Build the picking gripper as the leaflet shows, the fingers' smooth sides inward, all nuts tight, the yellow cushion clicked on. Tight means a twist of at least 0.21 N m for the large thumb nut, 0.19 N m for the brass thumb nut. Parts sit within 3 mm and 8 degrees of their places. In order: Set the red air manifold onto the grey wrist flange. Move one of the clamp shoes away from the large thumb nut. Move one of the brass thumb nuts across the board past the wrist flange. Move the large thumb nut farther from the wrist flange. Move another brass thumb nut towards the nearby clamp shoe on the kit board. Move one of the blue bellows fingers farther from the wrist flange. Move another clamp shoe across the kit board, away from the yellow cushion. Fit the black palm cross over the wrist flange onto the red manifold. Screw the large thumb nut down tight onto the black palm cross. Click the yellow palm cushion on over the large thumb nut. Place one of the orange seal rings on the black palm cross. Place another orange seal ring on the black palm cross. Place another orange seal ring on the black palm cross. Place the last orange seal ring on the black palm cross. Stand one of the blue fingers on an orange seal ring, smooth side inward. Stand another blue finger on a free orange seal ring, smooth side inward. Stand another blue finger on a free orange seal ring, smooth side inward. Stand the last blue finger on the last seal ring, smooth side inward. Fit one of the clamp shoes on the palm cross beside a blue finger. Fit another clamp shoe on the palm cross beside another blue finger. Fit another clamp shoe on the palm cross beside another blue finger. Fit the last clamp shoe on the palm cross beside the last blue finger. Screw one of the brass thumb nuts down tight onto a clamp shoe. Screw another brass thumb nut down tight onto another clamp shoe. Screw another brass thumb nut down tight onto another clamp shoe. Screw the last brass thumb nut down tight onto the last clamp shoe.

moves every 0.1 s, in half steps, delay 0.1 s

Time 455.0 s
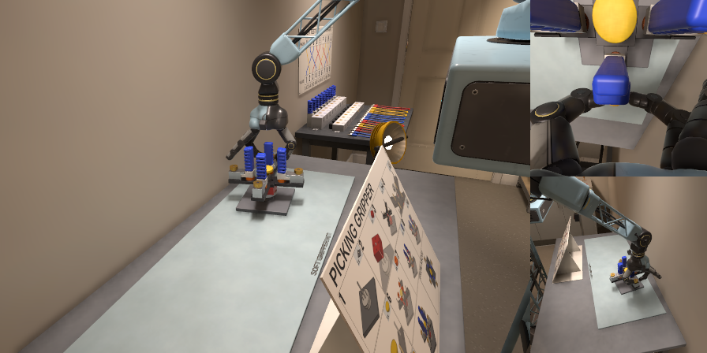C525 R504596495500600500403500525028t500472658i530625657m500523660r470625657e590454473

R517500464e509484496
R495498446e490482497
R475502460m500495499e477494500
R468500490m500494498e473508502
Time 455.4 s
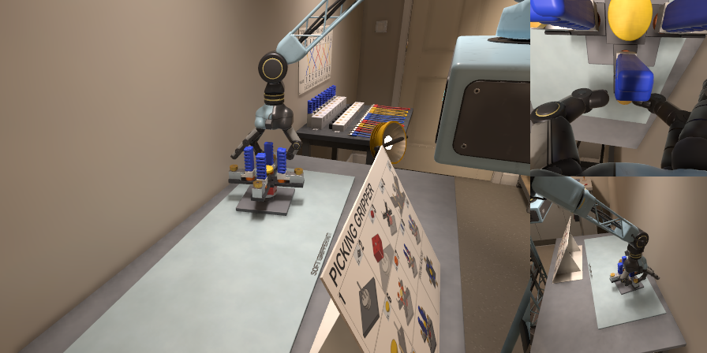C525 R506596491500600500403500525032t500474658i530625657m500529661r470625657e592452473

R483500532m500497499e491516504
R506500552e510518503
R527500541m500500501
R533500508m500501500
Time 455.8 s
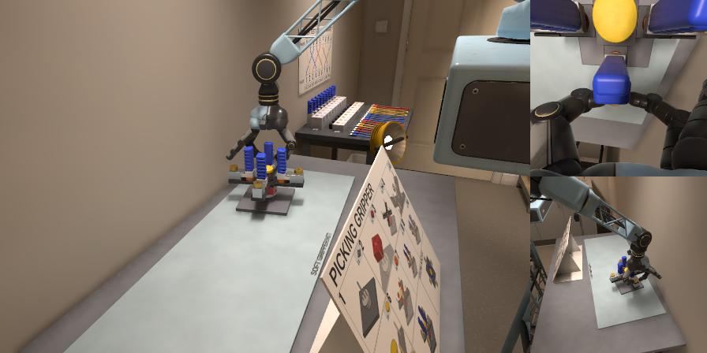C525 R504597495500600500403500525027t500473658i530625657m500523660r470625657e590454473

R518500466
R496498444e490482497
R475502457m500496499e477496500
R468500490m500493498e473508502
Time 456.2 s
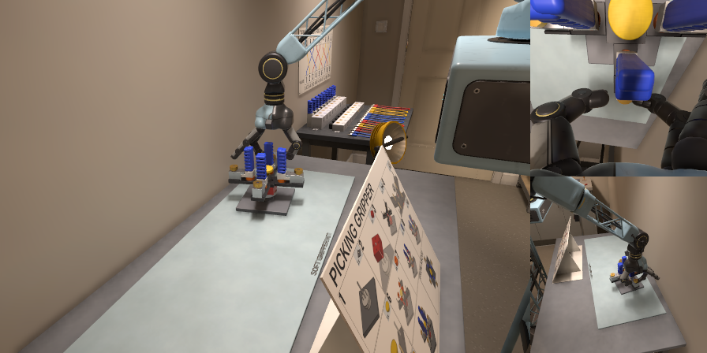C525 R506596491500600500403500526032t500474658i530625657m500529661r470625657e592452473

R482500534m500496499e491516504
R505500554m500499500e510518503
R528500540e525508501
R534500506e527494498
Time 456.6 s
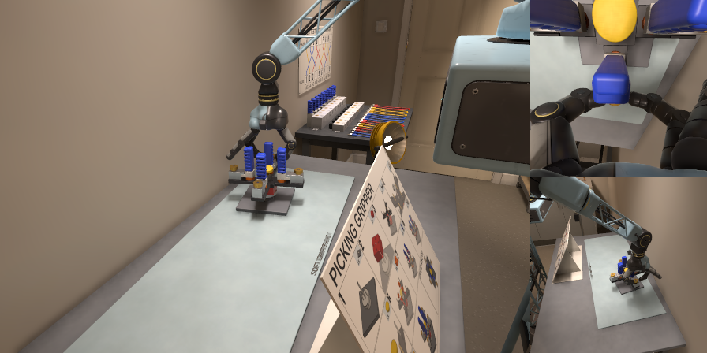C525 R504597495500600500403500525027t500472658i530625657m500523660r470625657e590454473

R518498466m500501500e514486497
R495498446e490484497
R475502457m500495498e472494500
R469502489e473506502
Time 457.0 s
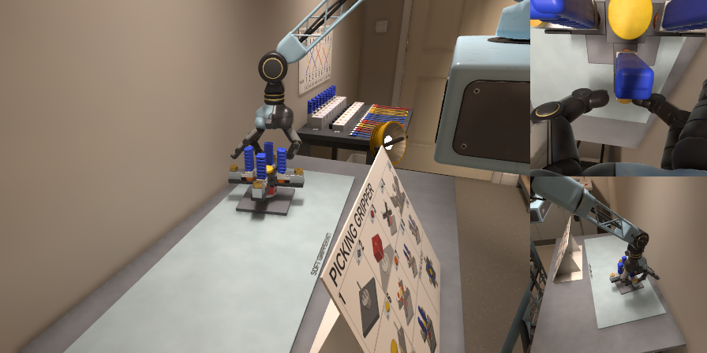C525 R506596491500600500403500526032t500474658i530625657m500529662r470625657e592452473

R483500532e491514504
R505500554m500499500e510518503
R526500539t500501500m500501500
R532500505m500501500
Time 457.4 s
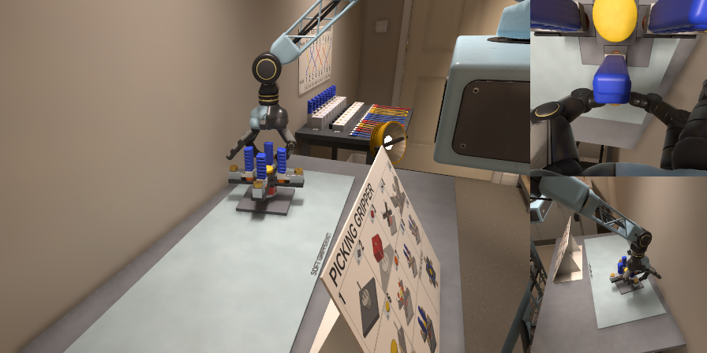C525 R504597495500600500403500525027t500473658i530625657m500523660r470625657e590454473

R518498466
R495498446m500499500e495484497
R475502460m500495499
R468502490m500494498
